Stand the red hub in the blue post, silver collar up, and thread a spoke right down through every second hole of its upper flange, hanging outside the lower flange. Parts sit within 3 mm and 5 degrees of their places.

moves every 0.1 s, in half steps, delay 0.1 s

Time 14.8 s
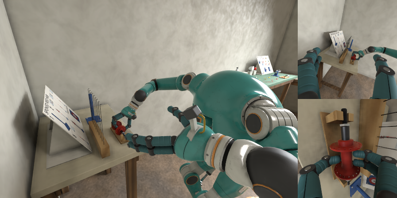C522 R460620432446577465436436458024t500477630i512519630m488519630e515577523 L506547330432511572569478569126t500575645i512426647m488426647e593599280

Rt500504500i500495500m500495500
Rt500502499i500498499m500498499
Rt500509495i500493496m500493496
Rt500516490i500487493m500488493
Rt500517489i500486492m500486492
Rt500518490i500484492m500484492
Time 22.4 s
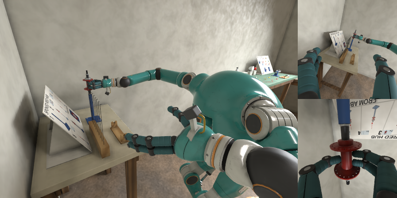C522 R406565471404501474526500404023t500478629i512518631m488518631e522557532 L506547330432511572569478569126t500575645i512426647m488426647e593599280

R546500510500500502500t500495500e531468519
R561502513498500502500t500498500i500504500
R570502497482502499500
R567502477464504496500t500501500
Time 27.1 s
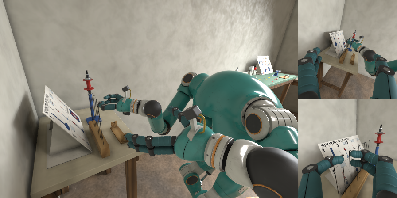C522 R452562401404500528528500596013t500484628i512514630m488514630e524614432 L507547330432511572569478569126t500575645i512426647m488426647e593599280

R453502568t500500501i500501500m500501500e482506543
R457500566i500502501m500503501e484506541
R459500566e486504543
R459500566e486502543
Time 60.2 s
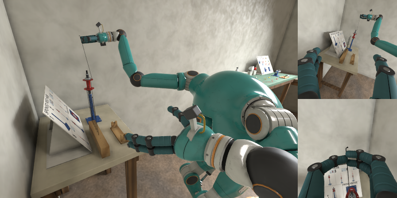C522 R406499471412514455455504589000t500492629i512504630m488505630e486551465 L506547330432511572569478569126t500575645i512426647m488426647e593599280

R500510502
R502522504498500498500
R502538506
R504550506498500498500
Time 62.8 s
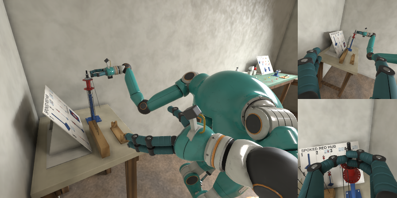C522 R412549473412511454454505589000t500491629i512506631m488506630e497594458 L506547330432511572569478569126t500575645i512426647m488426647e593599280

R494500508511478515500t500487501i500515500m500514500
R492498508515468521500m500512500
R488500503517464525500
R482500497517462527500t500498499
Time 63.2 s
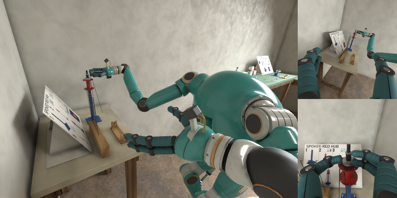C522 R411548474419506441441493580023t500479630i512519631m488519630e496592465 L506547330432511572569478569126t500575645i512426647m488426647e593599280

R480502493517462527500
R480502491517466525500
R484500491513474519500
R490500494508482510500
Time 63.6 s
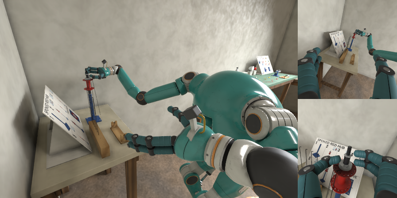C522 R408549472438500422425471559028t500477629i512522631m488522630e493585476 L506547330432511572569478569126t500575645i512426647m488426647e593599280

R496500496504492504500
hold
hold
hold
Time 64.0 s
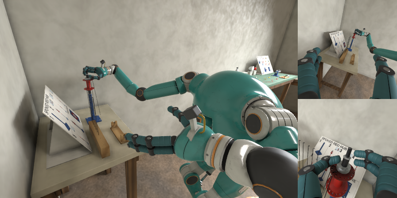C522 R407549471445500417422465552028t500477629i512522631m488522630e492581479 L506547330432511572569478569126t500575645i512426647m488426647e593599280

Rt500507500i500495500m500495500
hold
Ri500495500m500495500
Ri500495500m500495500
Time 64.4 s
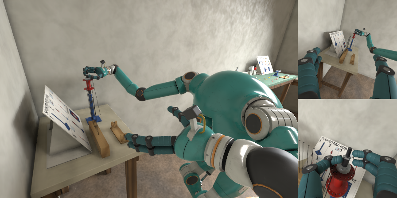C522 R407549471444501417422465552018t500483629i512518631m488518630e492581479 L506547330432511572569478569126t500575645i512426647m488426647e593599280

Rt500502500i500495500m500495500
Rt500497500i500499500m500495500
Rm500495500
Ri500501499m500495500
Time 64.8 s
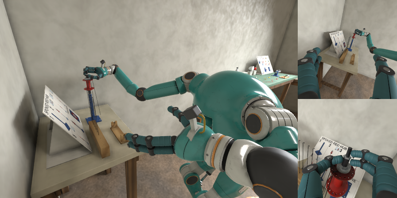C522 R407549471444501417422465552015t500482629i512515631m488512630e492581479 L506547330432511572569478569126t500575645i512426647m488426647e593599280

Rm500495500
Rm500495500
Rt500502500m500500499
Rt500505498i500497499m500499498
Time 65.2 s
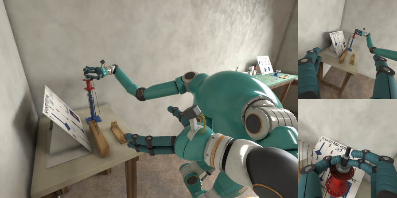C522 R406549471444501417422465552015t500480629i512516630m488507631e492581479 L506547330432511572569478569126t500575645i512426647m488426647e593599280

Rt500508497i500495498m500497497
Rt500508496i500494497m500494497
R500500500t500507497i500495498
Rt500507497i500495498m500493497
hold
Rm500492496
Rt500508496
R500500500500504500500
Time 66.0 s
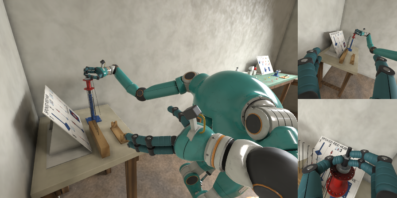C522 R406549471444501417422465552010t500484629i512513629m488508630e492581479 L506547330432511572569478569126t500575645i512426647m488426647e593599280

R500498500500510500500
R500498500500522500500e506528466
R500496500500534500500
R500494500500546500500
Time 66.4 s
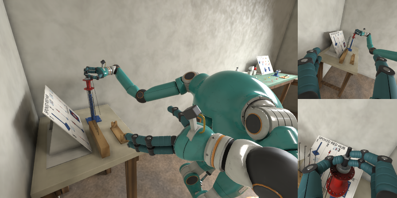C522 R406549471437501422427466559010t500484629i512513629m488508631e493584475 L506547330432511572569478569126t500575645i512426647m488426647e593599280

R500496500500554500500
R502498498500558502500
R502498498500558502500e528540419
R502498500500558500500
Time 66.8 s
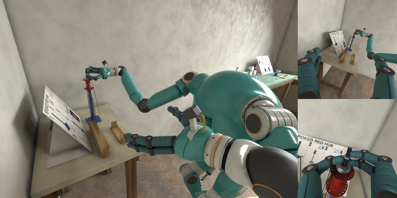C522 R406548472413501451454466582010t500484629i512513630m488508630e498596462 L506547330432511572569478569126t500575645i512426647m488426647e593599280

R502496498500560500500
R502498498500560500500
R502498498500560500500
R500498498502558500500e529476397
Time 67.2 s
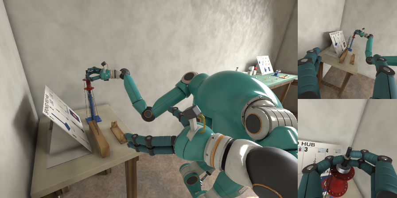C522 R406548473400500493493466594010t500484629i512513630m488508631e505600443 L506547330432511572569478569126t500575645i512426647m488426647e593599280

R500498496502558500500
R500498496500554500500
R500498496500548500500
R498498496500542498500
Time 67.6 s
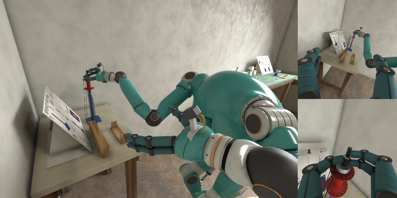C522 R406548474406500534532466588010t500484629i512513630m488508631e511594423 L506547330432511572569478569126t500575645i512426647m488426647e593599280

R498500494502540498500e506458464
R498502494502538498500e494484496
R498504498500536498500e485498515
R500502502500530500500
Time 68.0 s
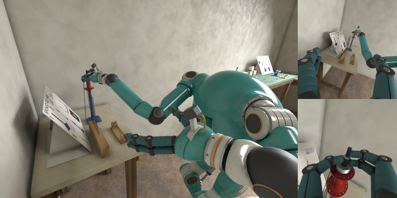C522 R406548474420500561557465575009t500484629i512513630m488508631e513586414 L506547330432511572569478569126t500575645i512426647m488426647e593599280

R500500502500522500500
R500500502500512500500
hold
hold
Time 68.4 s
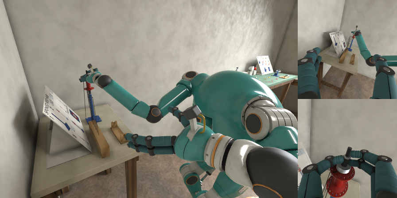C522 R407548474432500573568466564009t500484629i512513630m488508631e510585418 L506547330432511572569478569126t500575645i512426647m488426647e593599280

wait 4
Rt500505497i500497499m500495497
R500498500t500502499i500499499m500498499
R500496500t500499500i500501500m500501500
R500496498t500498500i500502500m500502500
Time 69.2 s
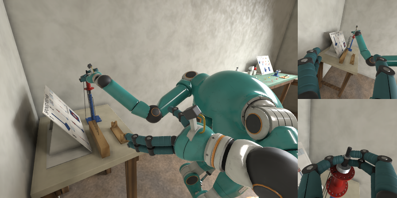C522 R407548474432500573568466564011t500483629i512513630m488508631e510585418 L506547330432511572569478569126t500575645i512426647m488426647e593599280

R506498492t500497500i500504500m500503500
R517500483t500496500i500505500m500505500
R532504465498498500500t500494500i500506501m500512500
R546506452498498502500t500497500m500510500
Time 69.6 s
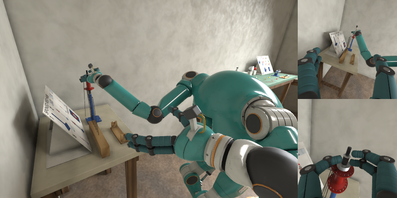C522 R409548472431500573568466564019t500479629i512518630m488513631e511586416 L506547330432511572569478569126t500575645i512426647m488426647e593599280

R559506439496494504500e549540478
R567504429492490506500e551552490
R570506425490488508500i500501500e550554496
R570504423490488508500e548550500
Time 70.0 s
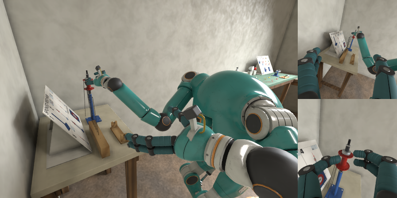C522 R422549458427501568565471570027t500477629i512521631m488521631e521593411 L506547330432511572569478569126t500575645i512426647m488426647e593599280

R570504423490488506500e542546506
R570504423490488506500e535542512
R570506423490488508500e531540515
R568506423490488508500e523538521
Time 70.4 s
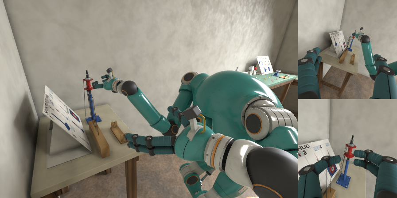C522 R437550441421503561559480578027t500477629i512521631m488521631e531603412 L506547330432511572569478569126t500575645i512426647m488426647e593599280

R560514419488488507500e513534527
R548522416488488507500e502530532
R520540419490488508500e486526541
R490556423490488508500e472522551
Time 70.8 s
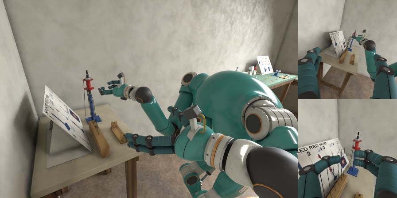C522 R449554423415503552552491585027t500477629i512521631m488521631e535611418 L506547330432511572569478569126t500575645i512426647m488426647e593599280

R473560435490488506500e472514543
R468552448492490504500e487506523
R465538470494492504500e491502512
R462522490496494502500
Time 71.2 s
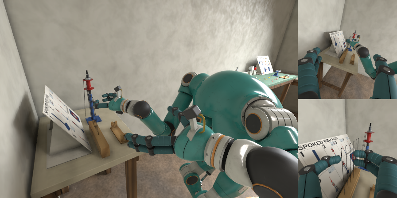C522 R444565410411502546546498589027t500477629i512521631m488521631e530614426 L506547330432511572569478569126t500575645i512426647m488426647e593599280

R466512504
R474502509
R486500507
hold
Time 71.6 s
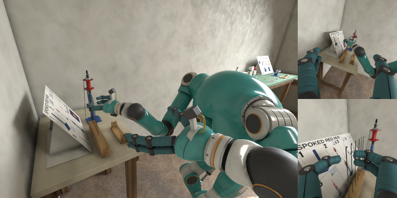C522 R438567410410502544544500590027t500477629i512521631m488521631e528614427 L506547330432511572569478569126t500575645i512426647m488426647e593599280

hold
hold
Rt500506500i500495500m500495500
hold
Ri500495500m500495500
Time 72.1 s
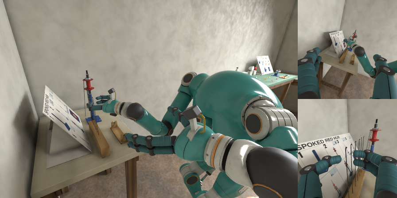C522 R437568411410502544544499590022t500480629i512519631m488519631e527614428 L506547330432511572569478569126t500575645i512426647m488426647e593599280

Rt500503500i500495500m500495500
Rt500502500i500495500m500495500
Rt500503500i500495500m500495500
Rt500503500i500495500m500495500
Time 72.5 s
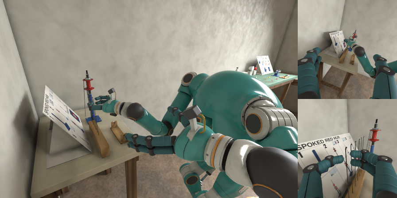C522 R437568411410503544544499590012t500484630i512513631m488513631e527614428 L506547330432511572569478569126t500575645i512426647m488426647e593599280

Rt500504500i500495500m500495500
Rt500504500i500495500m500494500
Rt500504500i500495500m500494500
Rt500504500i500496500
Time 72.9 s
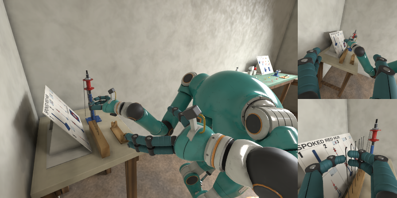C522 R437568411410503544544499590002t500488630i512507631m488507631e527614428 L506547330432511572569478569126t500575645i512426647m488426647e593599280

Rt500505500
Rt500500499
Rt500501498i500499499m500497498
Rt500502497i500498498m500496497
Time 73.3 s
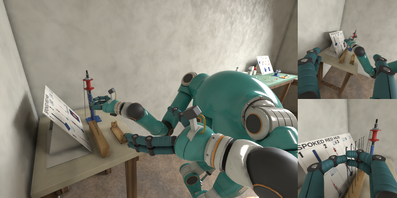C522 R438568410410502544544499590000t500491630i512505631m488505631e527614428 L506547330432511572569478569126t500575645i512426647m488426647e593599280

Rm500497498
Rt500503499i500498499
R502496498500500502500
R506488494500500504500t500502499
R508468494500500504500m500498499
R504446496
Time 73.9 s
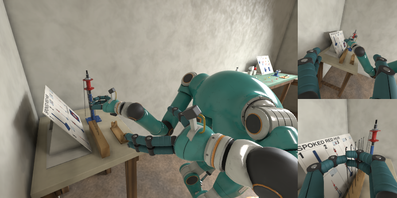C522 R438566410410501544544500590000t500491629i512504630m488504630e527614427 L506547330432511572569478569126t500575645i512426647m488426647e593599280

R502428502i500499499
R506418508500502500500
R509410522498506500500m500499500e465452478
R512408539496508498500t500501499e461448484
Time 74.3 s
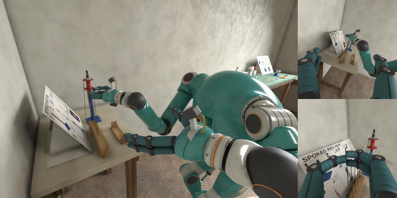C522 R439552410410501544544500590000t500491629i512504630m488504630e523607423 L506547330432511572569478569126t500575645i512426647m488426647e593599280

R501414554496510496500
R485424565498510496500
R473432573498510498500
R466434576496510498500
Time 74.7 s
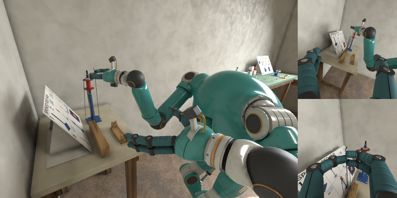C522 R439534421414504550550501586000t500491629i512504630m488504631e514595420 L506547330432511572569478569126t500575645i512426647m488426647e593599280

R464434576496510498500
R464434576498510498500
R466434576498512496500
R466434576496510496500
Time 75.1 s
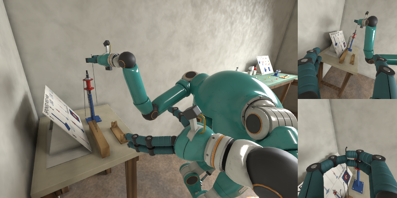C522 R431519438418506557557502582000t500491629i512504630m488504631e504583423 L506547330432511572569478569126t500575645i512426647m488426647e593599280

R466434576496510498500
R464434576496510498500e462428536
R464438574498510498500
R465440572498510498500
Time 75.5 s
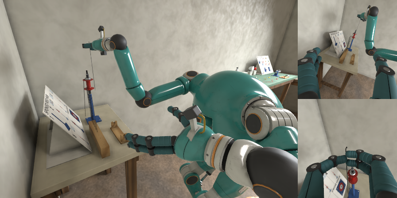C522 R423505455423510563564502577000t500491629i512504630m488503631e495567429 L506547330432511572569478569126t500575645i512426647m488426647e593599280

R463452560498508498500
R464468548498506498500
R460484538498504498500
R456492532498504500500
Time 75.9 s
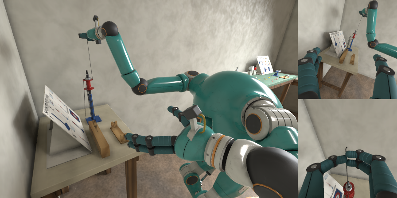C522 R415495468428513568569502572000t500491629i512504630m488503631e491553436 L506547330432511572569478569126t500575645i512426647m488426647e593599280

R461498524
R469500519500502500500
R479502511
hold
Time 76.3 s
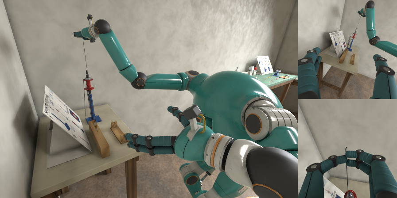C522 R407494474430514570571503570000t500491629i512504630m488503631e490547441 L506547330432511572569478569126t500575645i512426647m488426647e593599280

hold
hold
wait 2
R500500498
hold
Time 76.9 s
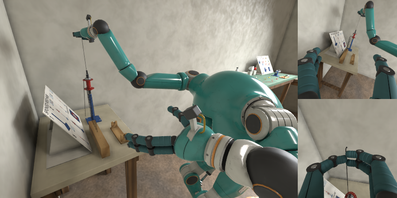C522 R406494474430514570571503570000t500491629i512504630m488503631e490546441 L506547330432511572569478569126t500575645i512426647m488426647e593599280

hold
R500498500
hold
R500500500
R502504500
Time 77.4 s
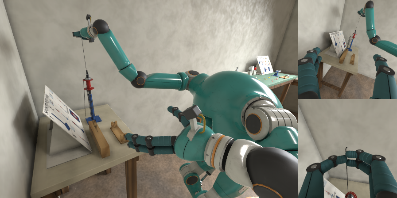C522 R406494474430514570571503571000t500491629i512504630m488503631e490546441 L506547330432511572569478569126t500575645i512426647m488426647e593599280

R506506500
R508506500
R508506502
R506510502
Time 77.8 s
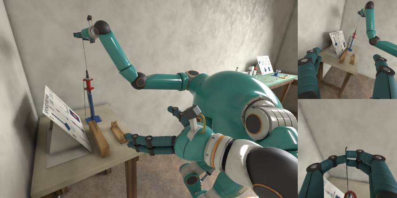C522 R407495474430514570571503571000t500491629i512504630m488503631e490548441 L506547330432511572569478569126t500575645i512426647m488426647e593599280

R504510500
R502510498
R500510498
R500512498
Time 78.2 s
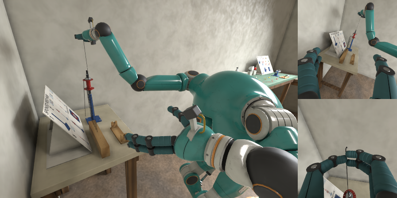C522 R408497474430514570571503571000t500491629i512504630m488503631e490550440 L506547330432511572569478569126t500575645i512426647m488426647e593599280

R500510500
R500506500
hold
hold
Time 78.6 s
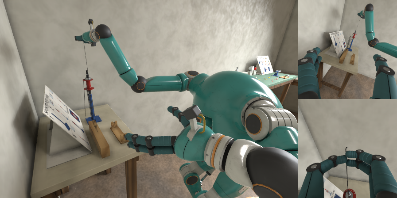C522 R408499474430514570571503571000t500491629i512504630m488503631e490552440 L506547330432511572569478569126t500575645i512426647m488426647e593599280

R498510498500500498500
R498522498
R496538496500498496500
R496550496
R498556494498496498500
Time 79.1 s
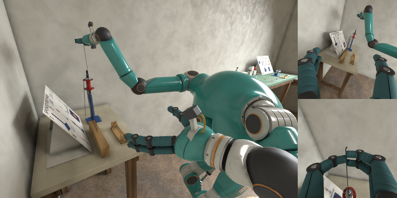C522 R408504474430515569570501571000t500491629i512504630m488503631e490556440 L506547330432511572569478569126t500575645i512426647m488426647e593599280

R500560492
R504566492500496500500
R506572490
R506580490502496500500
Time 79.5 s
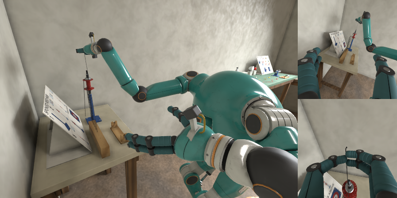C522 R408517472428516567568501573000t500491629i512504630m488503631e492568439 L506547330432511572569478569126t500575645i512426647m488426647e593599280

R507586488502496502500
R506582490502496502500
R506578490e528566509
R506570492502498502500
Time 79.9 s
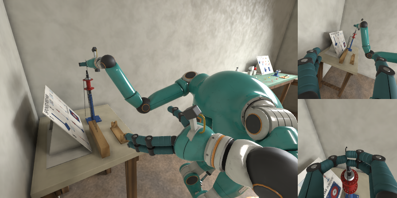C522 R410534470426515565566501575000t500491629i512504630m488503631e497585439 L506547330432511572569478569126t500575645i512426647m488426647e593599280

R504564492502496502500
R502548494
R502530498
R502514498
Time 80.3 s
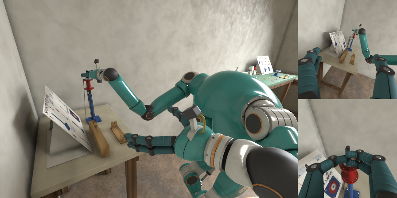C522 R411548468424513564564501577000t500491629i512504630m488503631e502596441 L506547330432511572569478569126t500575645i512426647m488426647e593599280

hold
hold
hold
R500498502
R500496502t500501500i500500501
